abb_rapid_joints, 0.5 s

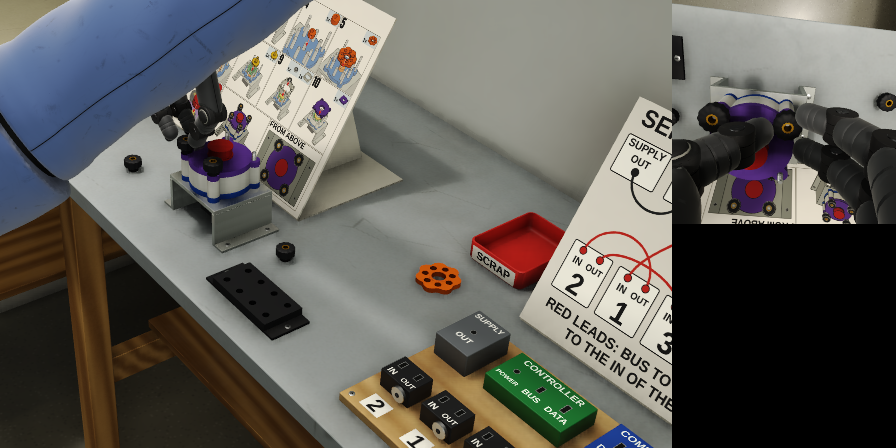R joints 123 21 -108 122 -68 23 104, 591 8 136, 0 1 -100, 6 100 1, 16, tips 0 -20 176, 15 18 178, -15 18 178. Torso joints 546. Camera -159 -977 832, 60 57 -56, 71 -70 5
MoveAbsJ [123.4,21.3,-108.5,122.3,-68.2,22.6,104.0], vmax, fine, tool0;
g_MoveTo 15.8;
Set_thumb [0.0,-19.9,176.3];
Set_index [15.2,18.3,178.0];
Set_middle [-15.2,18.5,177.7];
Set_torso [546.3];

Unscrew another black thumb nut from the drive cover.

MoveAbsJ [121.1,21.5,-105.6,122.1,-71.4,22.1,157.8], vmax, fine, tool0;
g_MoveTo 15.1;
Set_thumb [0.0,-19.0,176.3];
Set_index [15.2,17.5,178.1];
Set_middle [-15.2,18.2,177.7];
